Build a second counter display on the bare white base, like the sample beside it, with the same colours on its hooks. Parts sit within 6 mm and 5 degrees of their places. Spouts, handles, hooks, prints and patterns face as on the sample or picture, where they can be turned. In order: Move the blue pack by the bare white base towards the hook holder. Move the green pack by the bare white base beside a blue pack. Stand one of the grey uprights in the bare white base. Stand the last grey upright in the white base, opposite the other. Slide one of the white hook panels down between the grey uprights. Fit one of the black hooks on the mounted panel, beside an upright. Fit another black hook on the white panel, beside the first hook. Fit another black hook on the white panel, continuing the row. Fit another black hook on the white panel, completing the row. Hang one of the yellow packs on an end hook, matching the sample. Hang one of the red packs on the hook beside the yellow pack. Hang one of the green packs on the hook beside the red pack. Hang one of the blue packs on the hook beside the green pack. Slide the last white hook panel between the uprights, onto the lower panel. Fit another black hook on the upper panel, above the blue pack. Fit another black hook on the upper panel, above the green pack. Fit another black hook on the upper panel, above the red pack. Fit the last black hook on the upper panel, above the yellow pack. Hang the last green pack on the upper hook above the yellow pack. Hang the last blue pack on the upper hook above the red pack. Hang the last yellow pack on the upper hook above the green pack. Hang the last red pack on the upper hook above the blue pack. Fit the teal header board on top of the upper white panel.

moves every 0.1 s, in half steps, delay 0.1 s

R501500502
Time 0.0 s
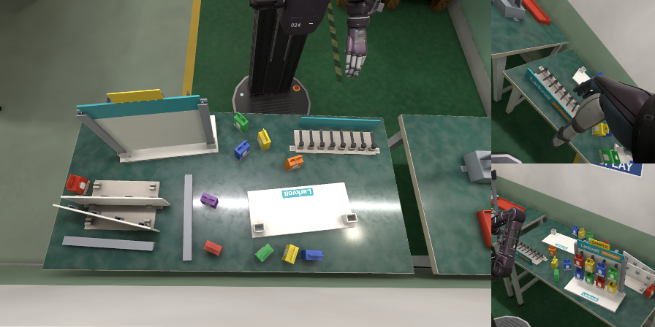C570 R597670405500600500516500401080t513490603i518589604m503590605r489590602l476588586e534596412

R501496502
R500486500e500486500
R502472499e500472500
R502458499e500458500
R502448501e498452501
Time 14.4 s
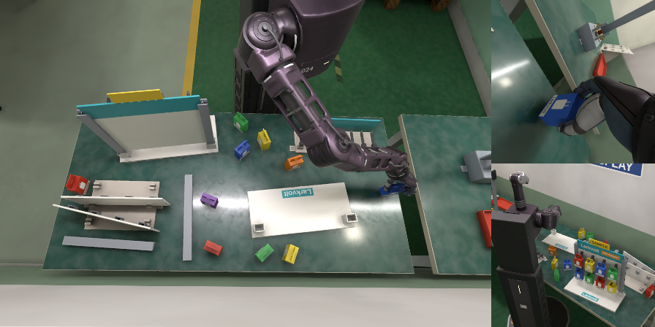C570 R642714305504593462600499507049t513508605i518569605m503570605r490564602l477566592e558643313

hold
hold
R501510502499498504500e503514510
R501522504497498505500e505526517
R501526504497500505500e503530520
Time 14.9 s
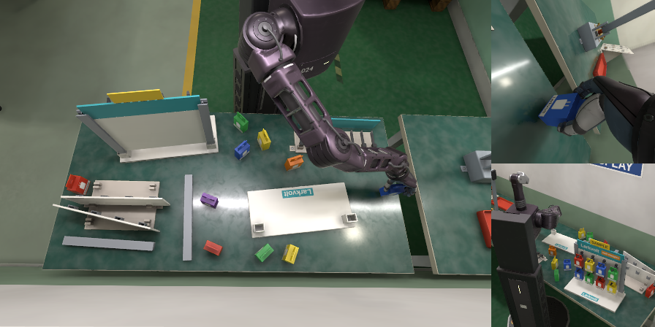C570 R642715305502593462600501508049t513508605i518569605m503570605r490564602l477566592e558646315

R501520502e502522514
R501510502e500512508
hold
hold
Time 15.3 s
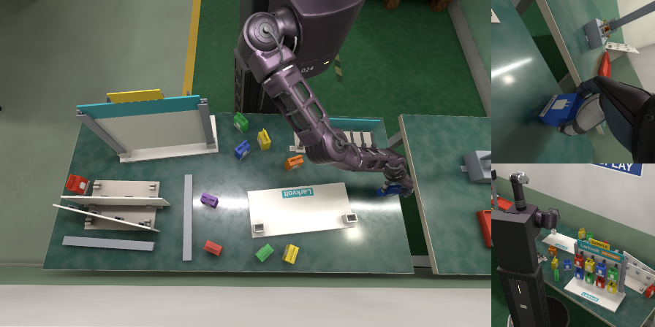C570 R642719305501592461600502508049t513508605i518569605m503569605r490564602l477566592e558649317

hold
Rt501504500i500498500m500499500
Rt501500500i500501500m500500501
Rt500498500i500502500m500502500r500502500l500502500
Rt500496500i500504500m500504500r500505500l500503500
Rt500494500i500507500m500507499r500513500l500511499
Rm500506500r500512500l500511499
Rt500497500
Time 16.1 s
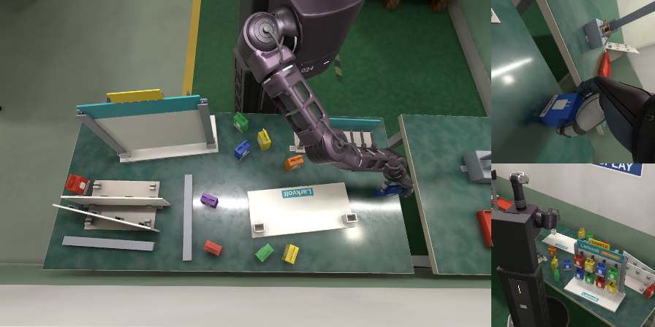C570 R642719305501592461600502508059t512503605i518575605m503575605r490572602l476574592e558649317

Ri500501500
R499490504
R499474513t500501500e489500490
R499456519e482504488
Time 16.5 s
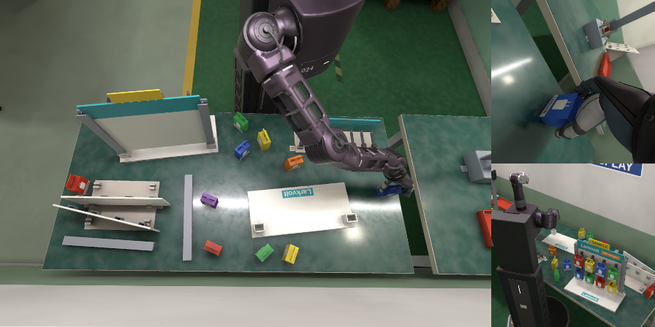C570 R642718306501592461600502508064t512501605i518577605m503577605r490577602l477577591e557648316

R498446523e480508489
R500446523e483508492
R499456519e490506494
R499472513e495502497
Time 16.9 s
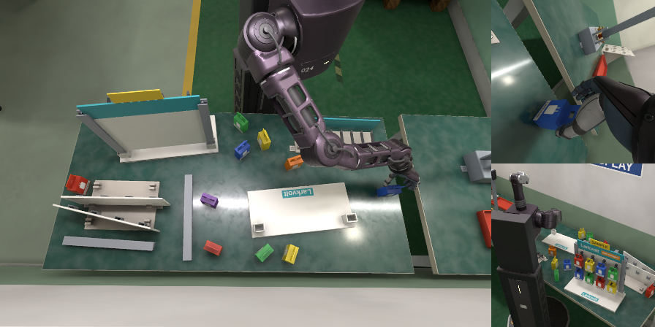C570 R642708310501592461600502508063t512502605i518577605m503577605r490577602l477577591e554650314

hold
hold
R501500502
hold
R500496500t500499500i500501500m500501500r500501500l500503499
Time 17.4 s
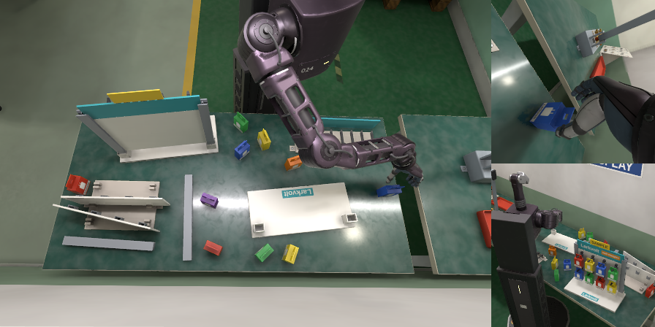C570 R642705311501592461600502508063t512502605i518577605m503577605r490577602l477577591e554650314

R495478487495496497500
R486458471490494492500
R472452439484494486500
R459458416478496479500
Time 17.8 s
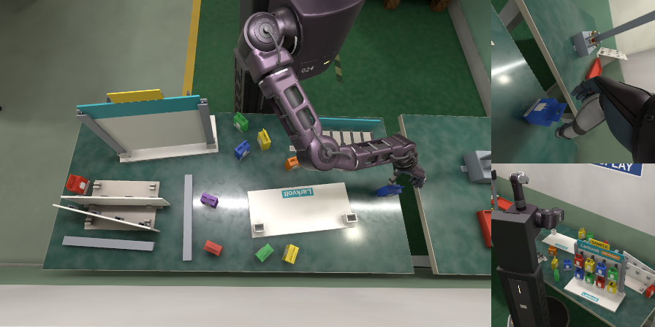C570 R639698303508589454599496511065t512501605i518578605m503578605r490578602l477580590e549647309

R449466398476496477500
R443474399476494477500
R434478406476490479500
R422480415479486483500
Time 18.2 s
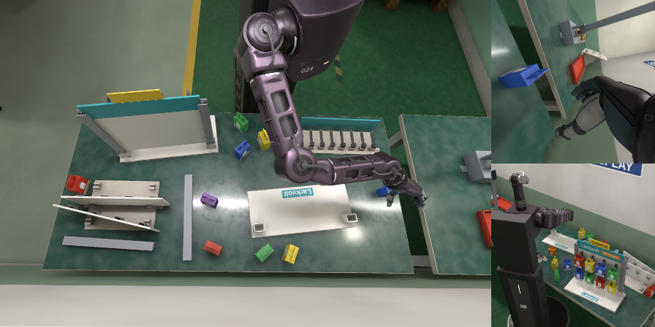C570 R629693285522579443598485516065t512501605i518578605m503578605r490578602l477580590e531648302

R409482427482484488500e393478472
R397486436486480493500
R388492453491478498500
R386498468495478503500
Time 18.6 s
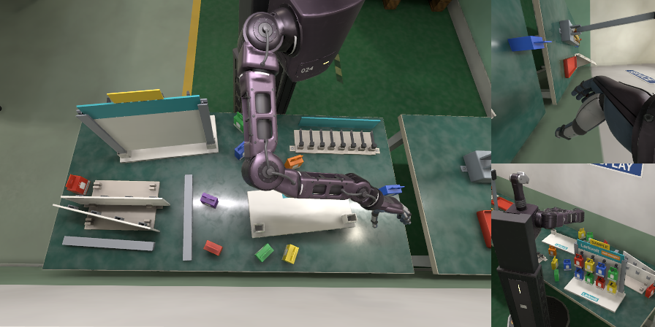C570 R610690272534572439593482531065t512501605i518578605m503578605r490578602l477580590e510642297

R384504483498480509500
R382510491501482512500
R381514502506484515500
R382518508508486516500
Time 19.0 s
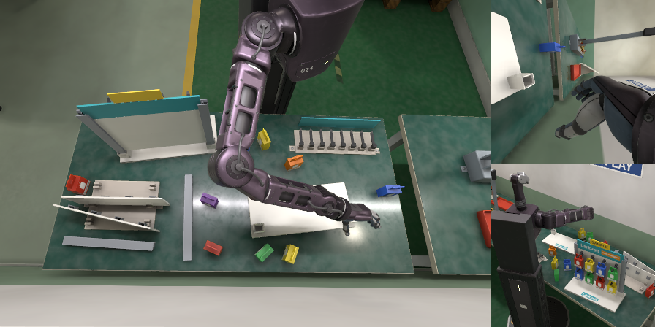C570 R586692270537574444590488542065t512501605i518578605m503578605r490578602l477580590e493629296

R384520514509488520500
R384522514509488520500
R384522506509488518500
R383522495506486515500
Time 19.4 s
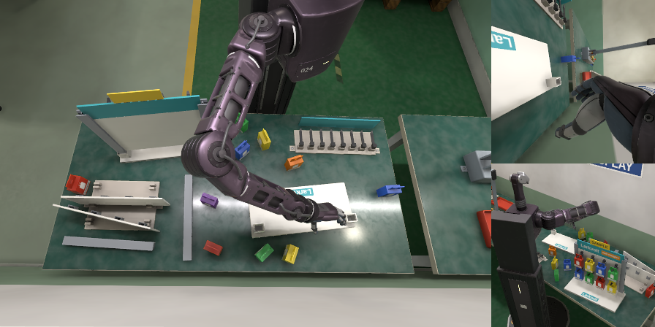C570 R563696272533581451587495549065t512501605i518578605m503578605r490578602l477580590e484616298

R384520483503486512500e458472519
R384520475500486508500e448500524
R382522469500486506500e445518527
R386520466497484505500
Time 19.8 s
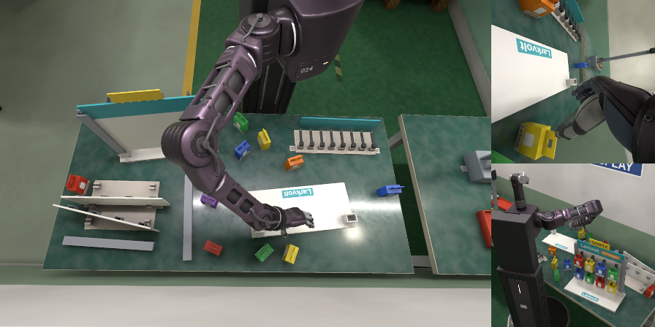C570 R540700268533583455582499558065t512501605i518578605m503578605r490578602l477580590e475614302

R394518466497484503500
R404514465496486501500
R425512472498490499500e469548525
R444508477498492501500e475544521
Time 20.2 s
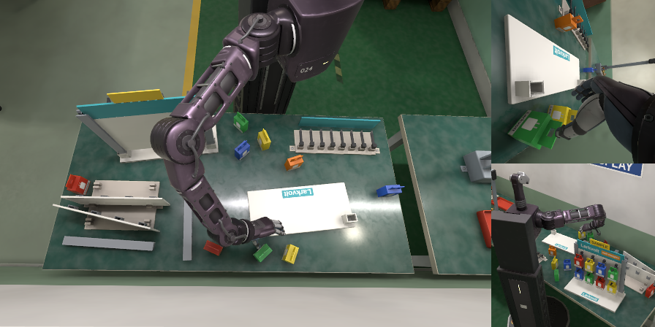C570 R521703261538582457575500566065t512501605i518578605m503578605r490578602l477580590e469620306

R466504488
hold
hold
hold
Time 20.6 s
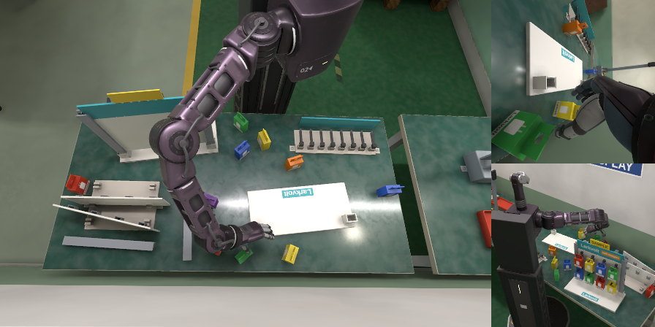C570 R517704260538582457574501567065t512501605i518578605m503578605r490578602l477580590e468623308

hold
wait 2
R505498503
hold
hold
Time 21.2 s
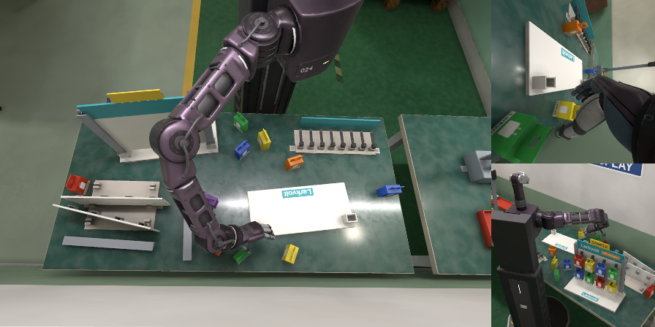C570 R517704260538582457574501567065t512501605i518578605m503578605r490578602l477580590e468623307

hold
R481500499499502498500
R458500497e480516518
R431500495499504498500e470518528
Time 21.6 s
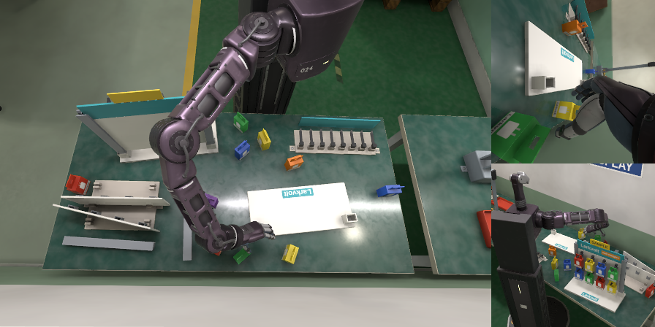C570 R515704259538582457575500566065t512501605i518578605m503578605r490578602l477580590e466624309

R417504493500506500500e476518525
R440524483
R475546474
R508556469500502500500
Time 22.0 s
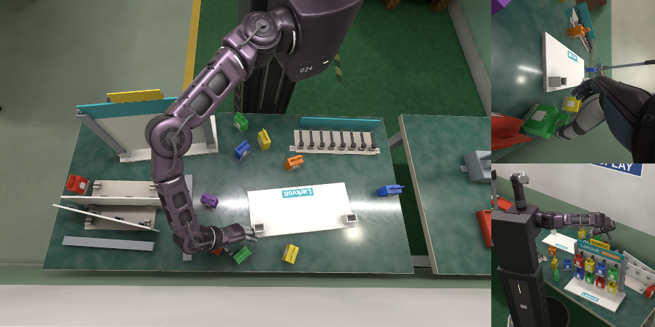C570 R502707257537582456577500564065t512501605i518578605m503578605r490578602l477580590e467630309

R519552470
R519544478
R517532485498500501500
R511518493
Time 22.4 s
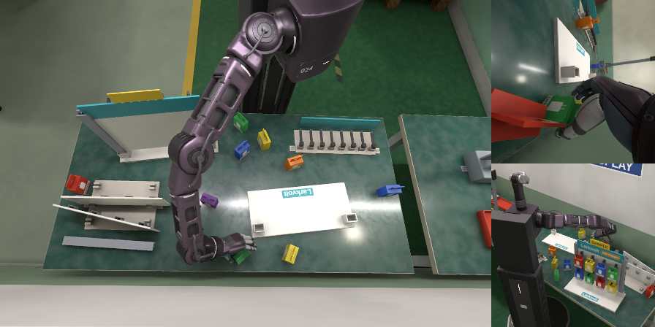C570 R505717251537582456577499564065t512501605i518578605m503578605r490578602l477580590e477640306

hold
hold
hold
hold
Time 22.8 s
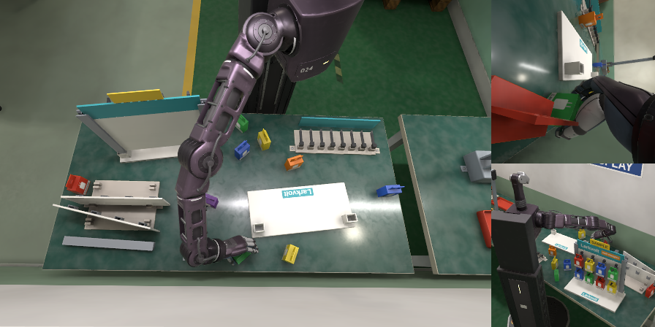C570 R505718250537581455577500564065t512501605i518578605m503578605r490578602l477580590e479641305

hold
R501498502
hold
R501498502
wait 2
Rt500504500i500494500m500495500r500495500l500496502
hold
Rt500504500i500494500m500495500
Rt500504500i500494500m500495500r500495500l500494501
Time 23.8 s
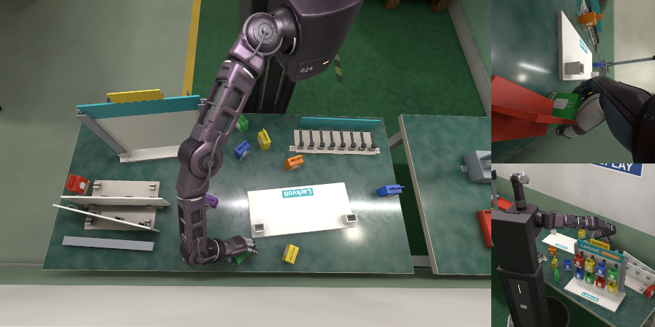C570 R505718250537581455577500564055t513504605i518572605m503573605r490574602l477576591e479641305

Rt500504500i500494500m500495500r500495500l500494500
Rt500504500i500494500m500495500r500495500
Rt500499500i500499500m500495500r500495500l500496500
Rm500499500r500494500l500495500
Rt500505500i500498500
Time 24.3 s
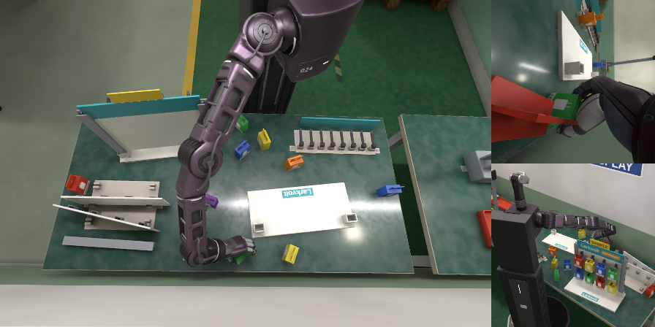C570 R505718250537581455577500564051t512505605i518568605m503568605r490567602l477569592e479641305

Rt501510500i500496500
R505484505r500499500
R513462509i500495500m500498500r500499500
R531452517t500507500m500497500r500498500l500499500
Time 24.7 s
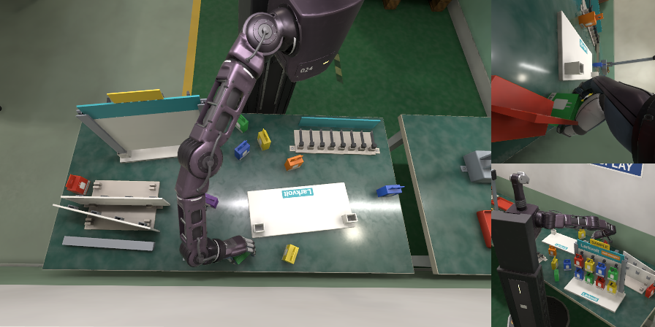C570 R506717251537582455577500564049t513507605i518569605m503569605r489564602l477565592e476638306

R555462527
R574478537m500497499r500499500
R582486538
R583490540
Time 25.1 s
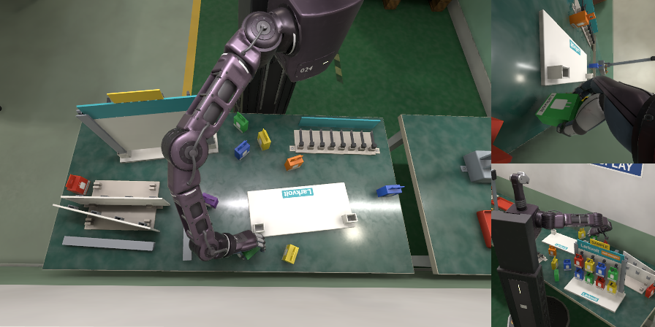C570 R517711256537581455577500564049t513507605i518568605m503568605r489563602l477564592e470630307

R583490540e508482490
R581490541
R580490539500502500500
R581492541
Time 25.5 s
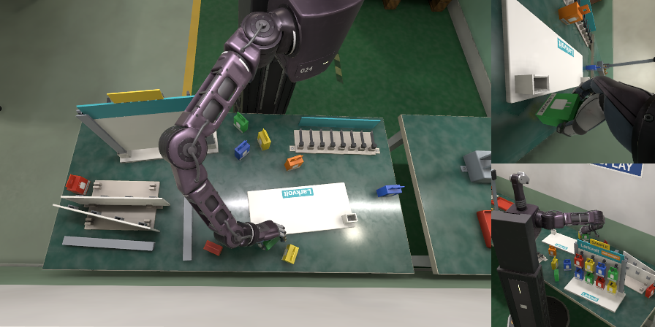C570 R533709263537581455577500563049t513507605i518568605m503568605r489563602l477564592e472627305

R581492541500504500500
R581492543500506500500
R581490543500508500500
R581492543500508500500
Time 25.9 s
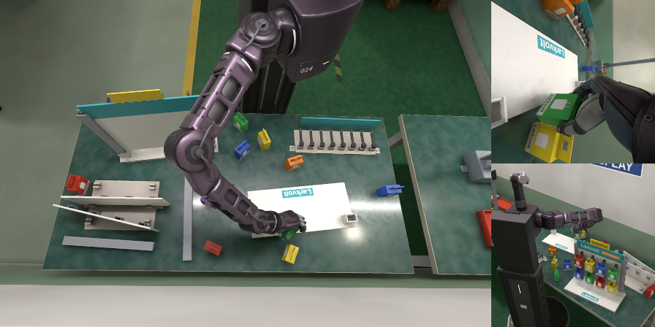C570 R549708270535582454580501561049t513507605i518568605m503568605r489563602l477564592e477625302

R580492543499510498500
R580494545499512498500t499508500m500498500
R578492544500514500500
R580492545500516500500
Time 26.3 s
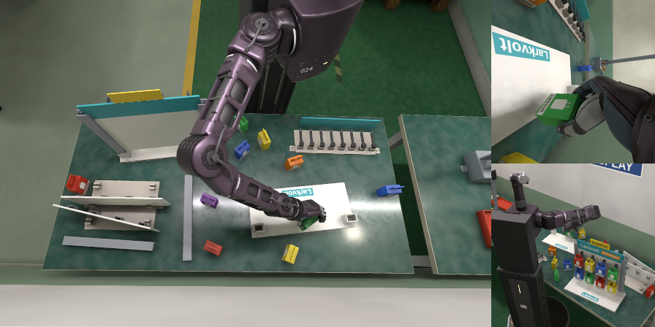C570 R564707279532581451584500555049t513507605i518568605m503569605r489563602l477564592e486625298

R580492545500518500500
R579494548500520500500
R579494548500524500500
R579496550499524498500
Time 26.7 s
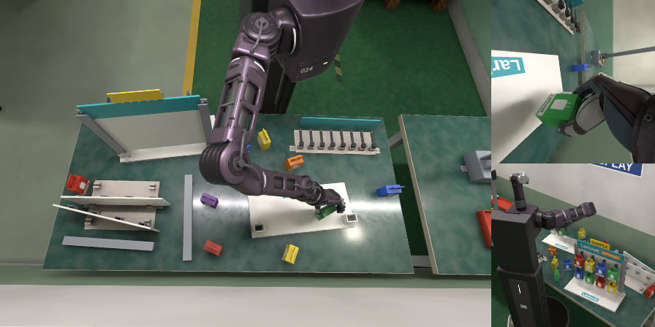C570 R579706287525582448590501543049t512507605i518568605m503569605r489563602l477564592e500626294

R581500549499524498500
R579504548500522500500
R581506547500520500500
R580510545498518501500
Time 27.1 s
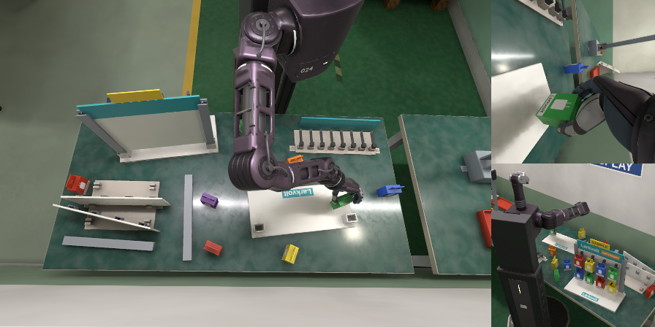C570 R595706296516582445596500528049t512507605i518568605m503569605r489563602l477564592e516632294

R578514544498516499500e590534520
R576520544499514498500
R575526542500510500500e575548532
R567528536500506500500e557554535
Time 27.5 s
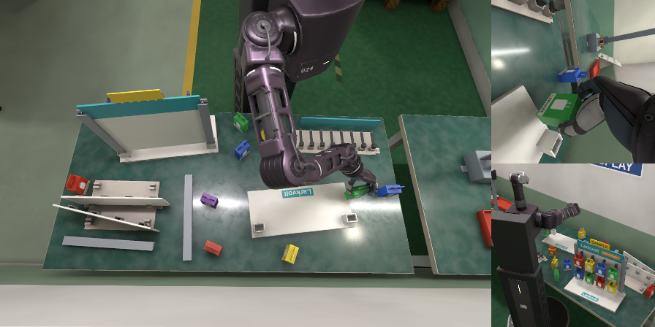C570 R610709304510581443598500518049t512507605i518568605m503569605r489563602l477564592e533640299

R555526527
R536516518t501508500
R517508510
hold
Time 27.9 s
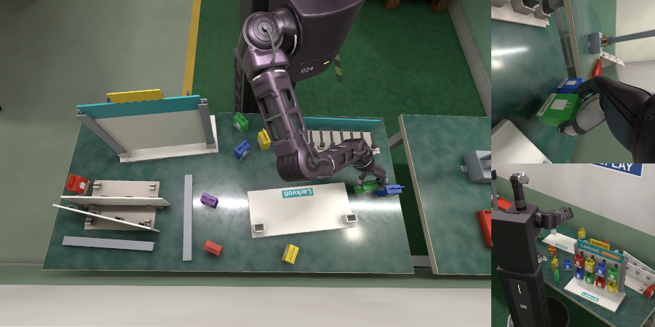C570 R619714309509581443599500516049t512507605i518568605m503569605r489563602l477564592e539646304

hold
hold
hold
R499508498504502501500
R499518498509502502500
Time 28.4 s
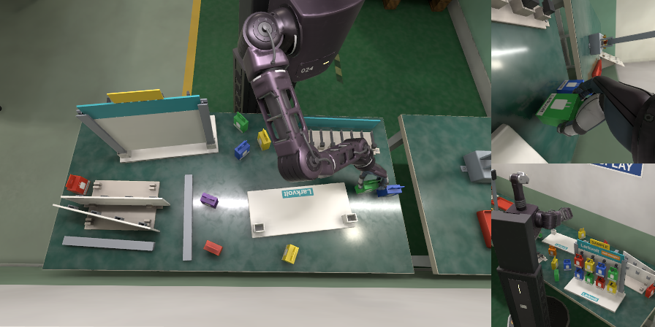C570 R619714309509582443599500516049t513507605i518568605m503569605r489563602l477564592e539646304

R499524498
R500520500504502501500
R500512500
hold
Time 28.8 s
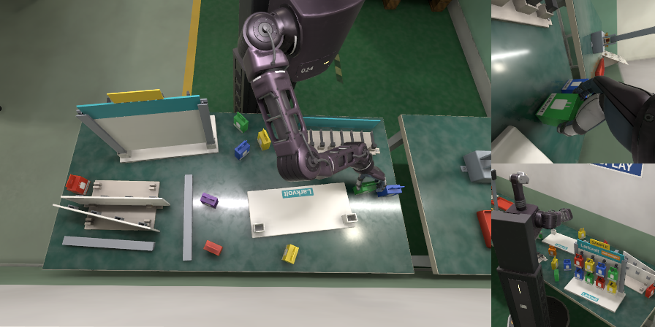C570 R619718308508584446599500514049t513507605i518568605m503569605r489563602l477564592e539648304

hold
Rt501506500i499496500m500498500
Rt500502500i500499500m500499500
Rt500499500i500501500m500501500r500501500l500501500
Rt500497500i500503500m500503500r500504500l500504500
Rt500495500i500505500m500506500r500506500l500505500
Rt500494500i500508500m500508500r500514500l500512499
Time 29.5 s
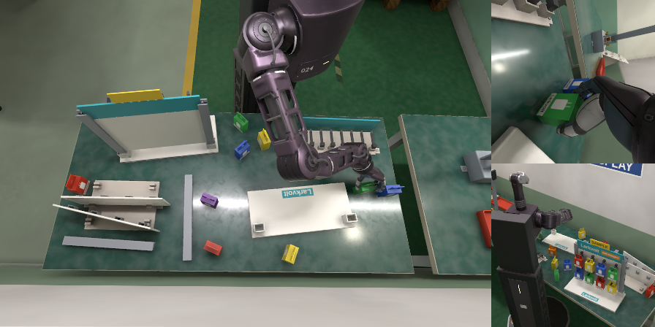C570 R619719308508584447599500514055t512504605i518571606m503572605r489566602l477567592e539648305

Rt500498500i500506500m500506500
Rm500503500r500508500
R501496504
R499484513
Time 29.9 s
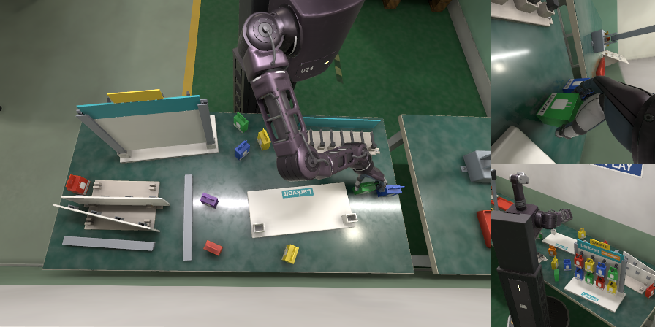C570 R619719308508584447599500514063t512501605i518577606m503577605r489578603l477577591e539648304

R497468521l500501500
R495454530
R496450534l500501500e505470488
R497454530
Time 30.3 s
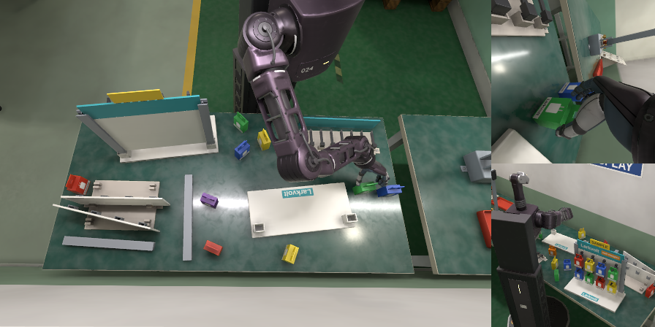C570 R618710314508584446599500514062t512502605i518577606m503577605r489578603l476578591e539644303

R498466523
hold
R500494506
hold
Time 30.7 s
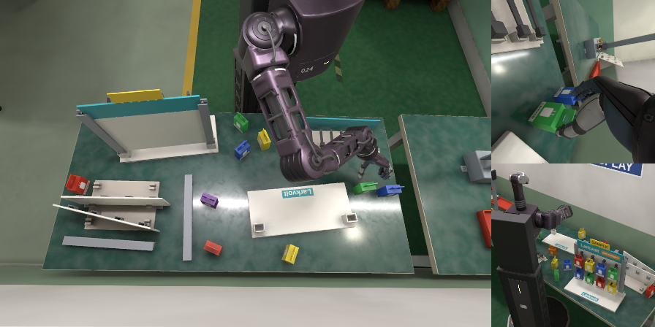C570 R618706316508584447599500514062t512502605i518577606m503577605r489578603l476578590e540642302

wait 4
R501502502
hold
R501500502
hold
hold
Rt500499500i500501500
Rt500497500i500504500m500502500r500494499l500499500
Rt500493499i501507500m501506500r501475492l502484503
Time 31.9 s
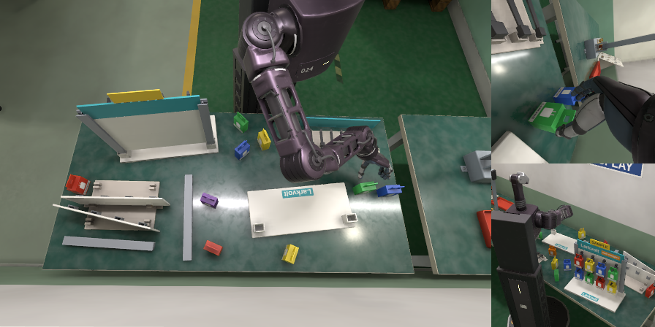C570 R618707316508584447599500514064t512501605i518578606m503578605r489577602l477578591e540642302

Rt500490499i502508500m502510500r502459473l505463493
Rt500490499i502508499m502510500r502463460l506455471
Ri501505499r502480462l503471460
Rl501490468
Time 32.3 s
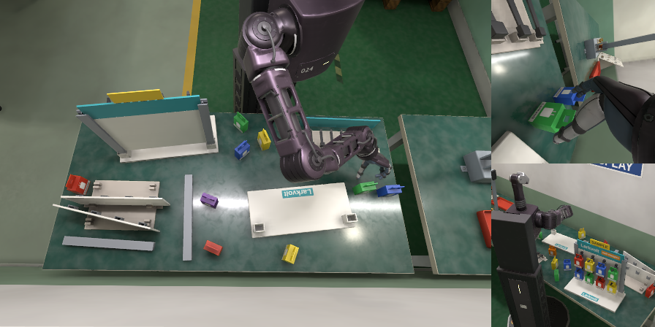C570 R618707316508584447599500514080t512490603i520588605m505588606r491533565l482531567e540642302

Rr500500492l500502485
Rr500501497l500501495
R492492494502504499500t500517502i500488501m500489500l501500497
R475478484506512498500
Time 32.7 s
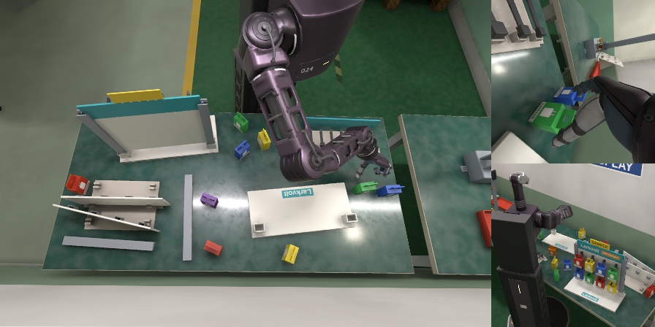C570 R618707316508584447599500514080t512490603i520588605m505589606r492534556l482533552e539642302

R452468467509524496500t500515501i500488500m500489500
R431468456511532495500t500510500i500490500m500489500e431484475
R418480447513538495500t500504500i500489500m500488500e420490478
R411498443515538494500t500506500i500496500m500489500e411498484
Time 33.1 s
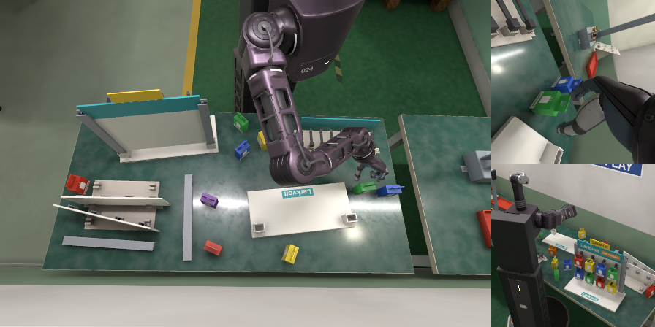C570 R608701309502587451600497498052t512508605i520572606m505574606r492534556l483532550e527639297

R407516444515538494500i500496500m500495500e405510492
R404530442515538494500i500497500m500497500e405516500
R407540444515538494500t500501500i500498500m500498500e411518507
R409544445515538494500t501508499i500495500m500494499r500500498l500501499
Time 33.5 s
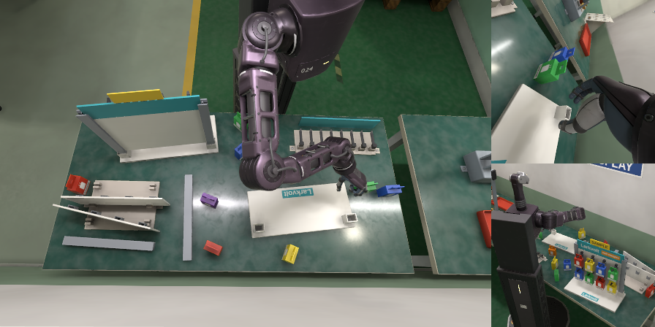C570 R589705298494592462596494471041t512512605i520566606m505566606r492534556l483532550e508642297

R414544448513538495500t500501500i500499500m500500499r500499500l500501500
R421542450513536495500m500501500
R434538459512532497500r500500501
R451528469510524497500l500499500e465500509
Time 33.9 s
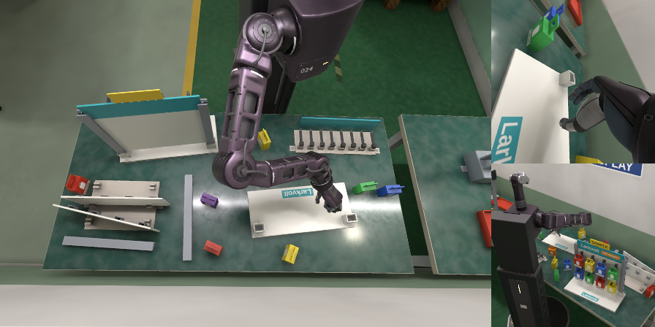C570 R572714288490596473585494448037t513514605i520565606m505565605r492533555l482533550e495645300

R471516483506514498500
R487506491
R498502499
hold
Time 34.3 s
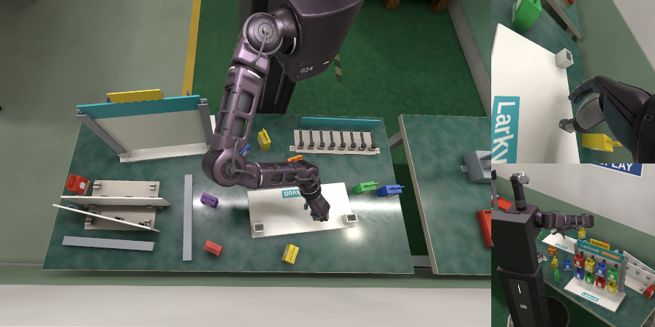C570 R566717285489597477580495440039t512514605i520565606m505565605r492534556l482532550e492644301

hold
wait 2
R501490502e500492500
R501476502e500478500
R501458502e498462501
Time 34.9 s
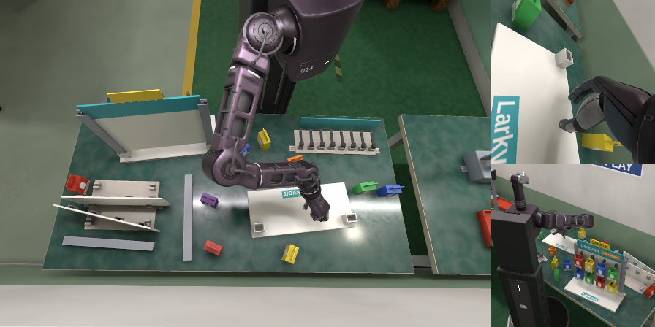C570 R566716285489597477580495440039t512514605i520565606m505565605r492534556l482532550e492643301

R501446502e498452501
R501444502e498448499
R502450501e500452500
R502454501e500454500
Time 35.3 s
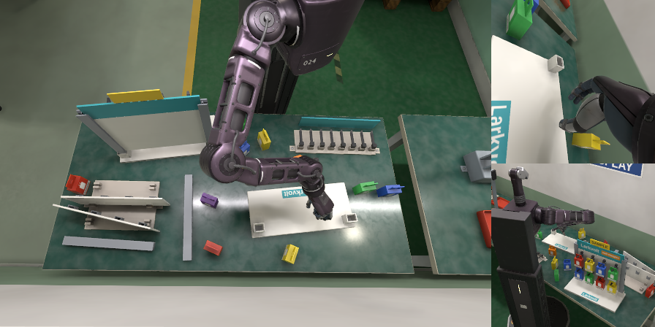C570 R566706285489597477580495440039t512514605i520565606m505565605r492534556l482532550e492633301

R501454502e500456500
R501456502e500456500
R501456502e500456500
R501460502e501458502
